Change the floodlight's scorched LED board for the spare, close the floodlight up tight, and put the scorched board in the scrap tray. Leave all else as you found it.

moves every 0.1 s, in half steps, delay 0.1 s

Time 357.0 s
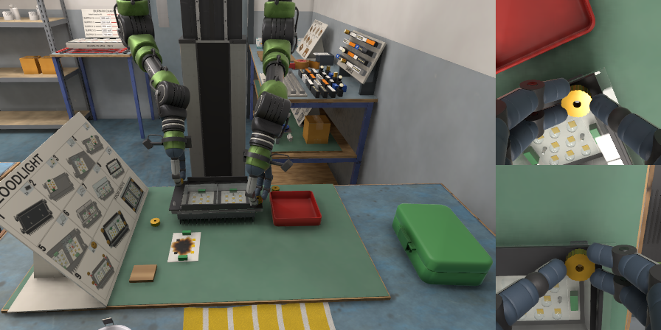C530 R455623447500600500489500599017t500482645i512515646m488516646e412533533 L511623425501600501454501411016t500518644i512485646m488485646e528534520

R500500502498596500500t500510496i500492497 L502498502500596502500i500509497m500510497
R500500502498618500500t500512495i500491497m500493497 L502498502500618502500t500485494
R500498502498634502500 L501498504500634502500
R500498502500642502500t500512495m500492497 L499498504500644502500
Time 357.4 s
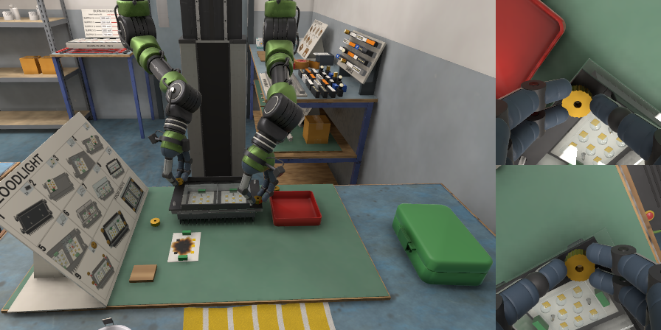C530 R454623447501600500546499589015t500482644i512515646m488515645e414534529 L511623426501600500413501452015t500518645i512486645m488485646e528533515

R500498502500646502500 L501498504500646502500
R500498502500646502500t500513495i500490496 L502498502502648502500
R499498504502646500500i500489496m500491497 L502498502502646500500
R501498504502646500500t500513495 L502498502502646500500
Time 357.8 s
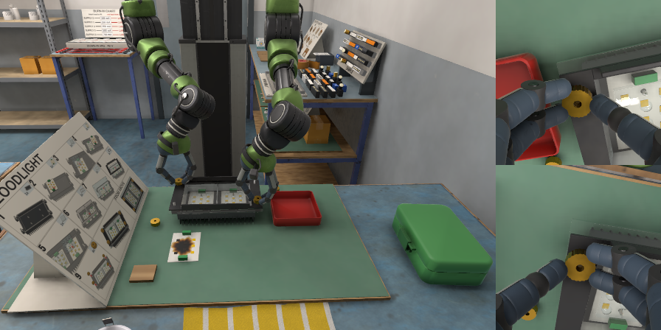C530 R454623447500600499598500521015t500483644i512515646m488515645e423534517 L511623426501600499407501537015t500518644i512486645m488485646e528530500

R501498504502646500500 L504498503502646500500
R502498502502644500500 L504498503502648500500
R502498502502644500500 L504496503502648500500
R502498502502644500500 L504496503502648498500
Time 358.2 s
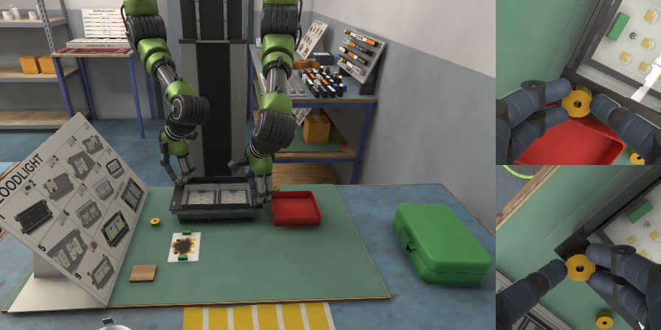C530 R454623448501600500578499437015t500483644i512515646m488515645e428532506 L511623426500600498469501595015t500518644i512486645m488486646e525524485

R502498502502646500500 L504498503502646498500
R502498502502646500500 L504498501500646498500
R502498502500646500500 L502498500500646498500
R502498502500646500500 L502498500500646498500
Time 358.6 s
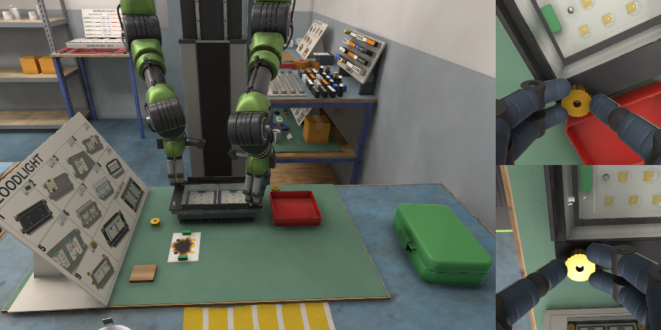C530 R454623448500600500501500400015t500483644i512515646m488515645e426531503 L512623426499600499555501584015t500517644i512485646m488485646e519522483

R502498502500646500500 L502498500500646498500
R502498500500646500500 L502498500498646498500
R502498500500644500500 L502498500498646498500
R502498500500644498500 L502498500498644500500
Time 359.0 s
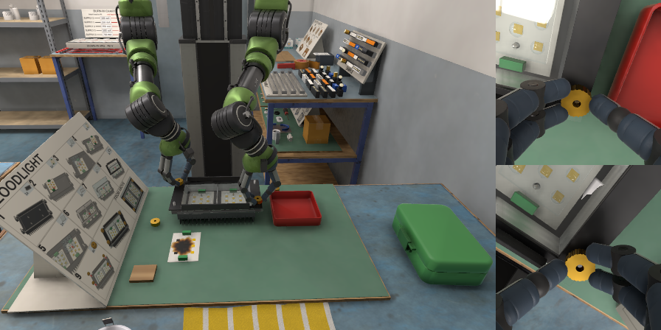C530 R455623448499600500423499436015t500483644i512515646m488515645e421533512 L512623426499600500599501510015t500517644i512485646m488485646e518527495

R502498500498644498500 L500498500500644500500
R500498502498646500500 L500498500500646500500
R500498502498640500500 L500498502498640500500
R500498502498624500500 L500498502496624499500t500487495i500510496m500510496
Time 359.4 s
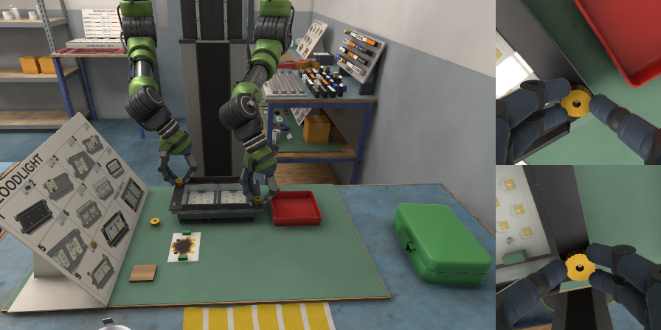C530 R455623447499600501402499519015t500483644i512515646m488515646e418534526 L512623426499600502571502429015t500517644i512485646m488485646e523532511

R500500502498606500500 L500498502496606499500
R500500502498590500500 L500498502498590500500
R500498502498560500500 L500498502498560500500
hold
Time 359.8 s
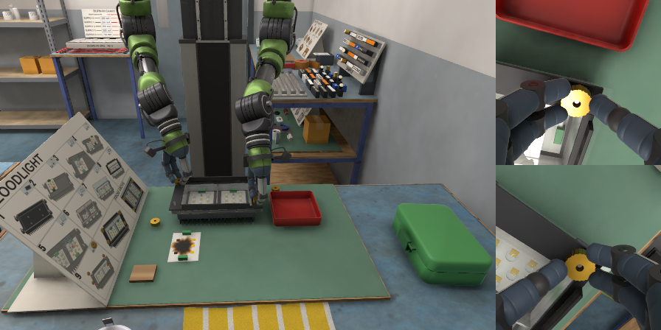C530 R455623447500600501433499574015t500483644i512515646m488515645e414533534 L512623425500600501515501401015t500517644i512485646m488485646e526534520

hold
hold
hold
R500494502t500510497i500492497m500494498 L500494502t500490497i500507497m500508497
R500490502500498500500t500503499i500497499m500498499 L501490504500498500500t500497499i500503499m500503499
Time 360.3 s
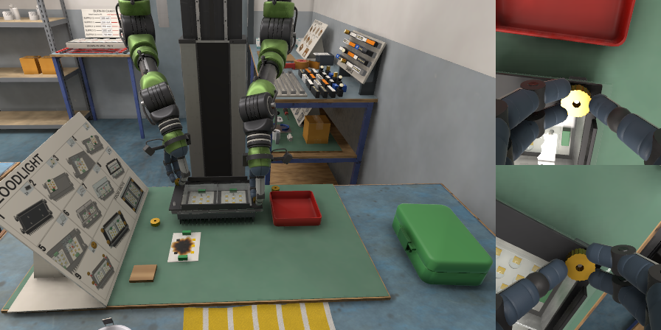C530 R455623447500600500438500579015t500483644i512515646m488515645e413533535 L512623425501600501508500400015t500517644i512485646m488485646e527534521

R500482502500486500500t500499500i500501500m500501500 L501482504500486500500t500501500i500499500m500499500
R500476502500466500500t500498500i500502500m500502500 L501476504500466500500t500502500i500498500m500498500
R499478504500438500500t500497500i500503500m500503500 L499478504500438500500t500503500i500496500m500497500
R500486502500412500500i500505500m500504500 L500486502500412500500i500495500m500495500
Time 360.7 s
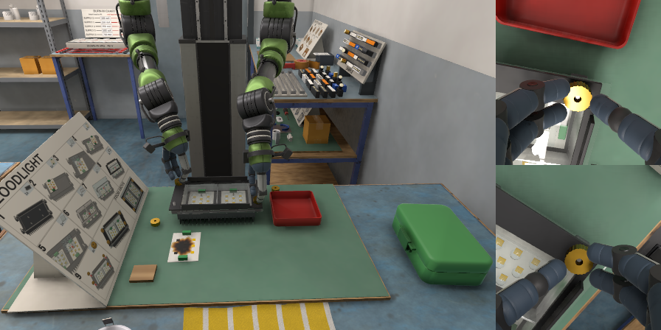C530 R455620448500600500429499571018t500481644i512516646m488516646e413533535 L512620426500600501520501402018t500519645i512484646m488484646e527534521

R502492500500392498500m500504500 L500492500500392500500t500502501i500496501
R502496498500376498500t500498501i500503500m500503501 L500496498500378500500t500502501i500497501
R502498500500368498500m500502501 L500498498498368500500i500498501
R500498500500364498500 L500498500498364498500m500499500
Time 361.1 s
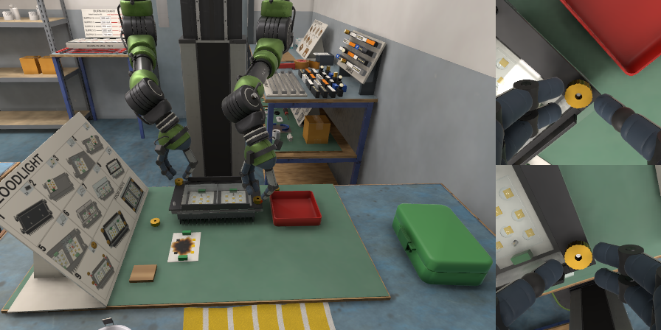C530 R455619448499600500401499512025t500478645i512520646m488520646e416534530 L512619426499600501575501434025t500522645i512480646m488479646e524533515

R500498502500362498500i500501500 L502498502500362498500i500499500
R499498504500362500500 L499498504502362500500
R499498504502362500500 L499496504502362500500
R499498504502362500500 L499498504502362500500
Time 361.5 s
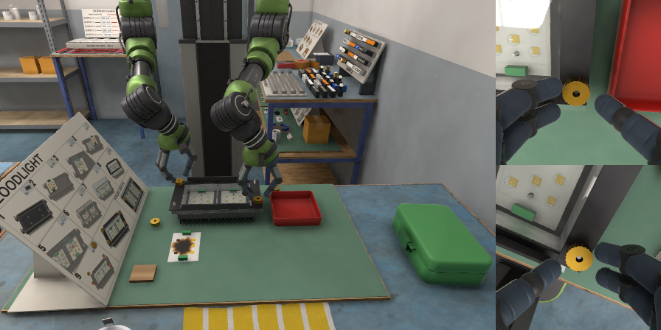C530 R455619448500600499424499435026t500478646i512521646m488521647e420534517 L512619426499600499599501512026t500522646i512479647m488479646e520530502

R500498502502362500500 L501498504502362500500
R500498502502362502500 L502498502502362500500
R500498502502364502500 L500496502502362500500
R500498502500364502500 L500496502502362500500
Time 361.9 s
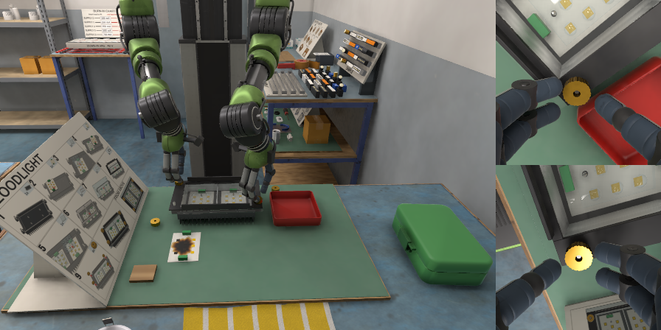C530 R454619448500600499498499400026t500478646i512521646m488521647e424532507 L512619426500600499557501582026t500522646i512479646m488479646e519525489

R499498504502364500500 L499498504502364500500
R500498502500362500500 L499498504500364500500
R500498502500362500500 L499498504500364500500
R500498502500362500500 L499498504500362502500
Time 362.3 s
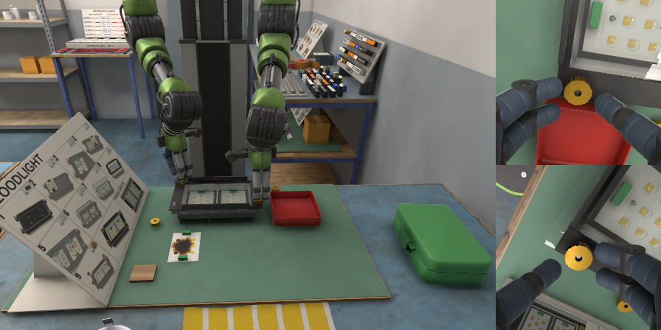C530 R454619448501600500573499432026t500478646i512521646m488521647e427532506 L512619426501600499478501597026t500522646i512479646m488479646e523523485

R498498502500362502500 L500498502500362502500
R498498502500362502500 L500498502500362502500
R498500502500364502500 L500500502500362500500
R500504502500364500500 L498502502500362500500
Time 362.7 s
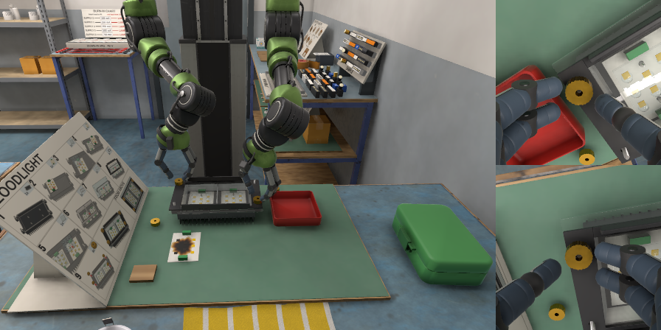C530 R454619447500600500600500509026t500478646i512521646m488521647e425533514 L512619426501600500412501548026t500522646i512479646m488479646e528528495

R500512502498388500500 L498510502498388502500
R499522504498432500500 L498520502498432502500
R498522502 L500524502
R500516500
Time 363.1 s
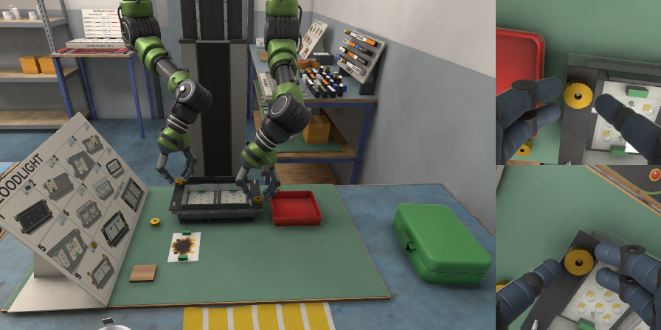C530 R454621448500600500577500564026t500478646i512521646m488521647e419534522 L511621426500600500401500490026t500522646i512479646m488479646e529532507

R500506500
hold
R499498504500500500500
hold
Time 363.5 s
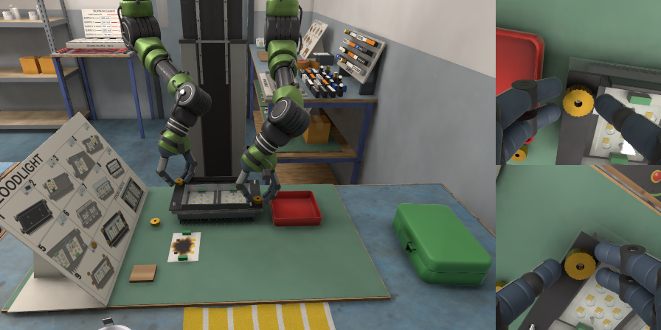C530 R454623447500600500577500564026t500478646i512521646m488521647e419534522 L511623426500600500401500489026t500522646i512479646m488479646e529531507

hold
Rt500505500i500496500m500495500 Lt500495500i500505500m500505500
hold
Rt500505500i500496500m500495500 Lt500495500
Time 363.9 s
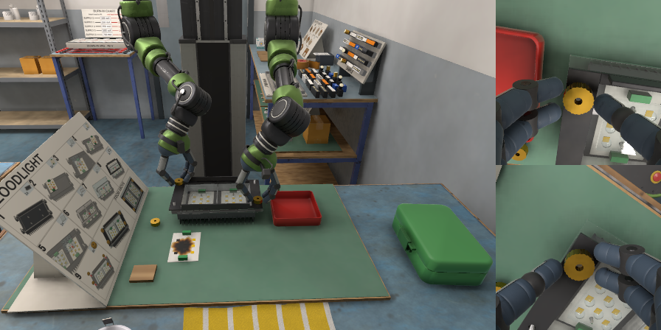C530 R454623447500600500577500564023t500480646i512520646m488519647e419534522 L511623426500600500401500489023t500520646i512481647m488480647e529531507

R500500502t500501500i500496500m500496500 Lt500498499i500501500m500501500
Rt500504498i500498499m500497499 Lt500494498i500503499m500503499
Rt500509496i500496498m500494497 Lt500488495i500507497m500507497
Rt500512495i500494497m500492496 Lt500483493i500511496m500511496
Ri500494498m500492497 Lt500484493m500509496
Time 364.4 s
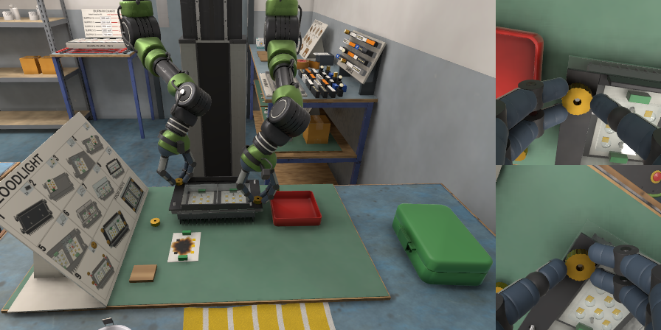C530 R454623447500600500577500564016t500483645i512516646m488516646e419534522 L511623426500600500401500489016t500518645i512484646m488485646e529531507

R500498502500526500500t500512496i500493498m500491497 L502498502500526500500i500511496m500509497
R502498502500572500500t500509497i500495499m500492498 L502498502500572500500
R502498502500614500500 L502500500500614500500
R502500502500634502500t500511496i500494498m500491497 L502498500500636500500
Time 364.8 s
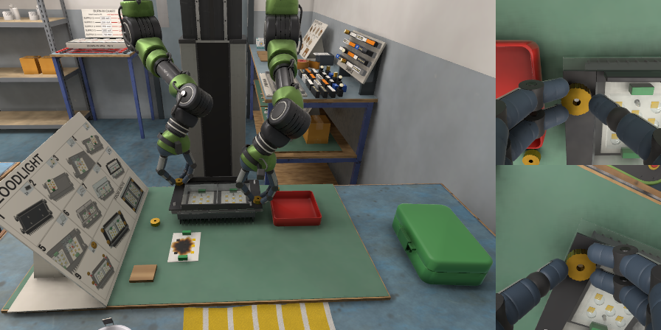C530 R454623447501600500590499544016t500483645i512516646m488516646e421534520 L511623426501600499401501513015t500517645i512484646m488485645e529531504

R502500502500640502500t500513495i500492497m500490496 L502498500500642500500
R502498502502642502500t500514494i500491497m500489496 L502498500502642500500
R502498502502642500500 L502498500502642500500
R502498502502642500500 L502496500502644498500
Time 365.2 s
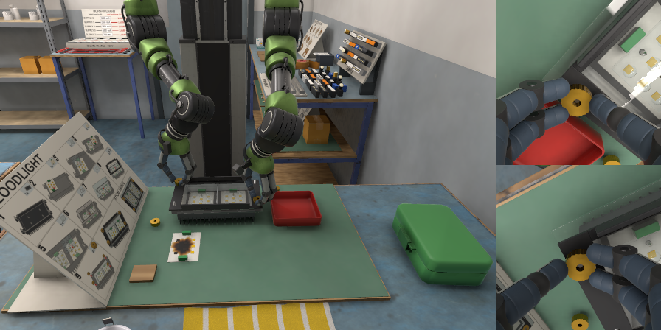C530 R454623448500600500592500462015t500483644i512515645m488515646e427532509 L511623426500600499444501583015t500517645i512485646m488485645e526525489

R504498503500642500500 L500496500502644498500
R504498503500642500500 L500496500500644498500
R504498501500642498500 L500498500500644500500
R502498500500644498500 L500498500500644500500
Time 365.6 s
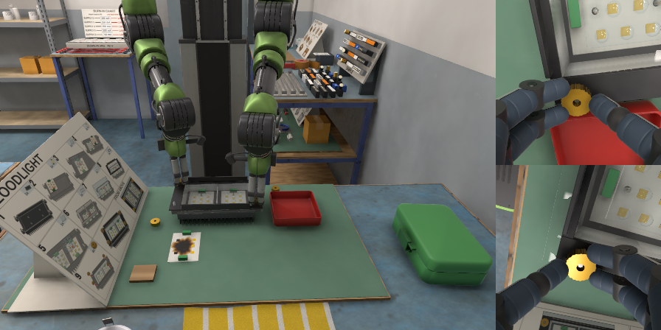C530 R454623448500600499531500405015t500483644i512515646m488516646e428531503 L512623426499600499527501596015t500517645i512485646m488485645e521521482

R502498500500644498500 L500498500500644498500
R502498500500642498500 L500498500500644498500
R502498500500642498500t500512495i500493497m500490496 L500498500500644498500
R502498498500642500500t500514495i500491497m500489496 L500498500500644498500
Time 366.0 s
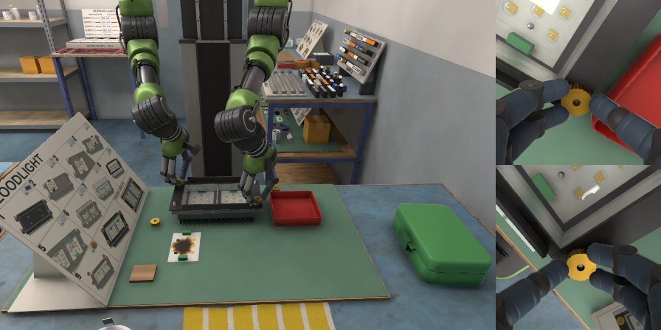C530 R455623448500600500448500415015t500483644i512515646m488516646e423533508 L512623426499600500591501542015t500517645i512484646m488485645e518525490

R502500500500642500500 L498498500498644498500
R500500500500642500500t500512496i500493498m500489496 L498498502498644498500
R497500504498642500500t500513496i500494498m500486495 L499498504498644500500
R497500506498642500500t500512495m500485494 L499498506498644500500t500486495i500513495
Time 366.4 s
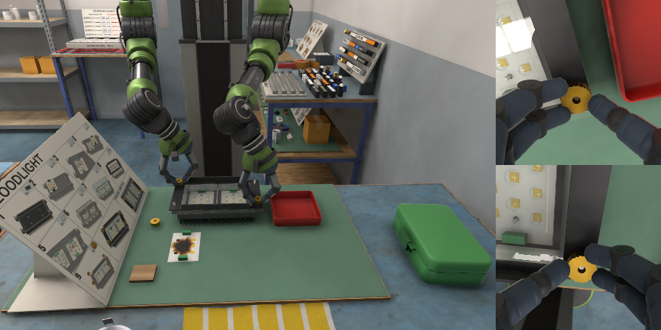C530 R455623447500600500401500484014t500485644i512513645m488518647e419534520 L512623425499600501591501459014t500516644i512483646m488488645e521531504

R497502506498632500500i500495498 L499500506498636500500
R499504508500616500500 L501500506498620498500
R499506508500602502500t500506499i500500499m500486495 L505502507498604500500t500488496i500516494m500502499
R501506506500580502500t500506499i500497499m500490498 L505504505498582500500
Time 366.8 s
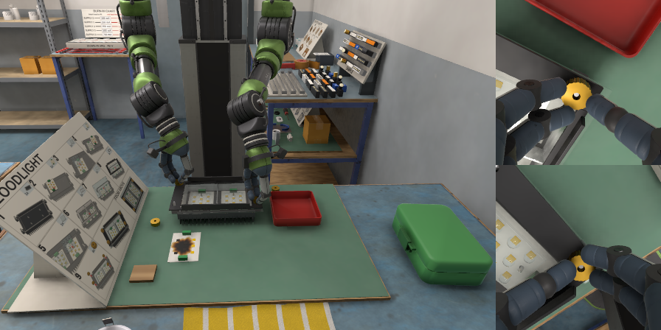C530 R454622447500600500419500558006t500490642i512511644m488516645e415533532 L511622425500600501536501407010t500514644i512482646m488491644e525533517

R503508507498548500500 L505506505498550500500t500494498i500509498
Rt500503499i500499500m500493498 Lt500499500i500505499m500497501
R503510509500506502500t500500501i500501500m500494498 L508508503
Rt500501500m500493498 Lt500497500i500507499m500498501
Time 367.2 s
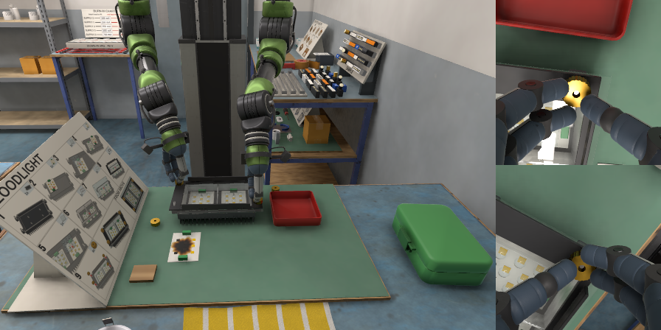C530 R454622447501600499438502579006t500490643i512510644m488516646e414533535 L510622425500600500508500400005t500510642i512484645m488492644e527534520

hold
Rt500499500i500502500m500494499 Lt500496499i500508498m500499500
Ri500503501m500495499 Lt500497499i500507498m500499500
Rt500494502i500506502m500499500 Lt500503500i500503499m500495501
Rt500489503i500510502m500504500 Lt500511502i500497500m500489502
Rt500487503i500512502m500506500 Lt500514503i500494501m500486503
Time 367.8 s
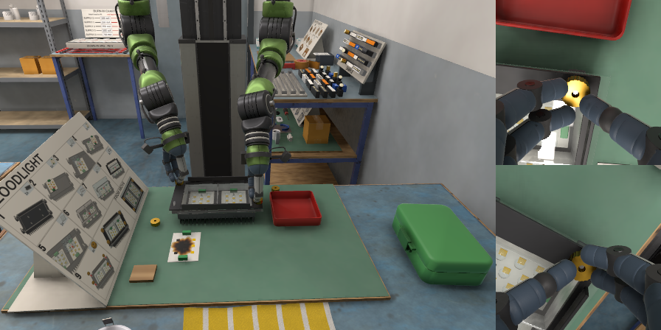C530 R454622447501600499439502579007t500489642i512511644m488517646e413533535 L510622425500600500508500400006t500510642i512483645m488491643e527534520

Rt500488503i500514503m500506501 Lt500515504i500493502m500486503
Rt500494501i500514503 Lt500511502m500493501
Rt500498500i500505501m500501501 Lt500503501i500498501m500498501
Ri500501500 Lt500499500
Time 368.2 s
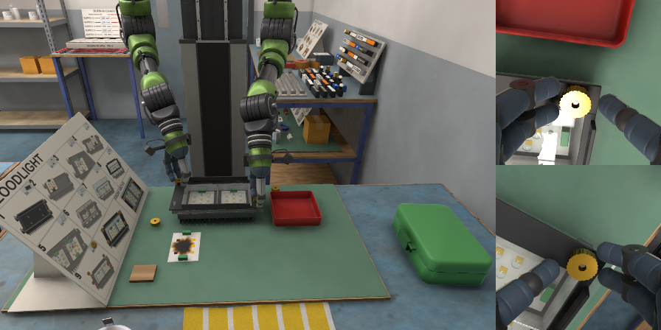C530 R455623447500600500439500579031t500476646i512524647m488523647e414533535 L512623425500600501508501400032t500526646i512477647m488477646e527534520

R497492504i500498500 L497492504
R500480502 L498480502
R497470491500498500500 L503470509500492500500
R490466472500496500500 L509466522500476500500
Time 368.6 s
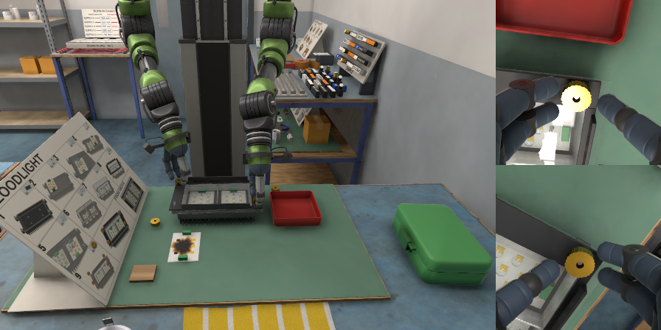C530 R455621447500600499438500579030t500476645i512523647m488523647e413533535 L511621425500600500508500400030t500524646i512477647m488477647e527534521

R479470442500490500500 L517470541500450500500
R468480410500486500500 L528480561500422500500
R462494388500482500500 L536492579500400500500
R458504375500480500500 L541498586500388500500
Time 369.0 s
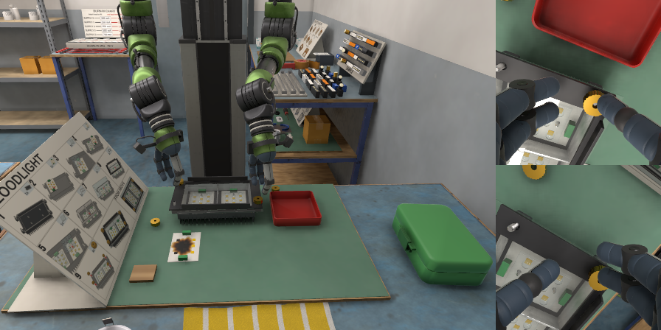C530 R451617436500600500434500575029t500476645i512523647m488523647e416534530 L515617433500600501540501408030t500524646i512477647m488477647e528534527

R462518388500482500500 L541508586500384498500
R470538414500486500500 L540524588500384498500
R480552448 L537538583500390498500
R490556476500496502500 L534550577500404498500
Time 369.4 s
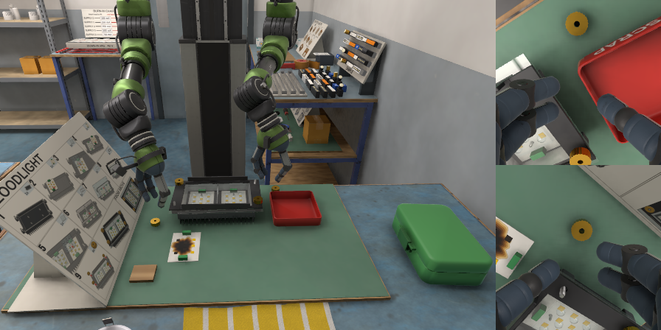C530 R445621417501600500426500568029t500476645i512523647m488523647e420533511 L522619448499600500589501455030t500524646i512477647m488477647e530534534

R497544495 L528550563500422500500
R500526502 L520542548500442500500
L513530531502460500500
L506516515
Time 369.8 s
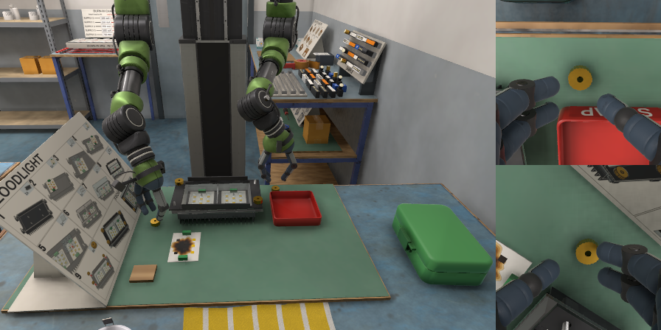C530 R444628415500600500426500567029t500476645i512523647m488523647e421532503 L527627459499600499600501499030t500524646i512477647m488477647e530534534

hold
hold
hold
R496510512m500499500 L500516500t500499500i500501500
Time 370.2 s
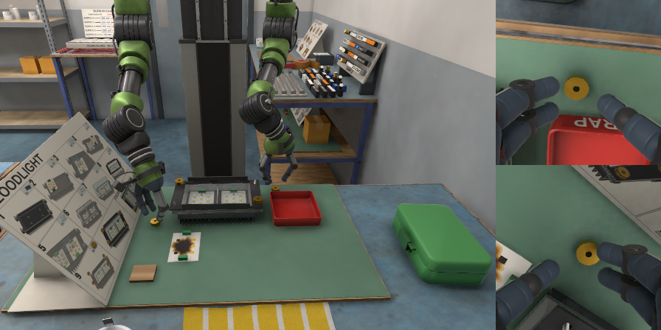C530 R444629415500600500426500567029t500476645i512523647m488523647e421532503 L527629460499600500600501505030t500524646i512477647m488477647e530534533

R493522519498500498500t500501500i500499500 L498534498498500498500
R493530519 L498544498
R496532510 L498540498
R498530502 L500526500
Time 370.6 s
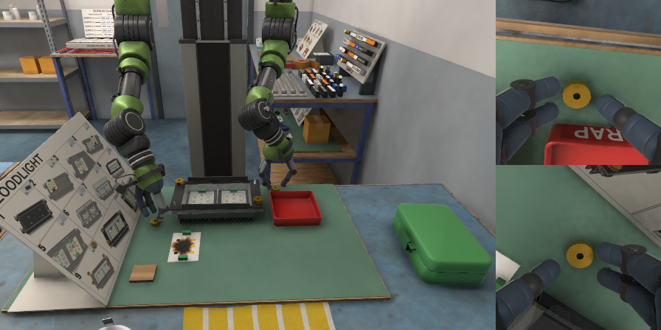C530 R443632418501600500426501567028t500477645i512522647m488522647e421532503 L527634459500600500600500505029t500523646i512478647m488477647e529534530

R500526502
R499516504
R500506502
hold
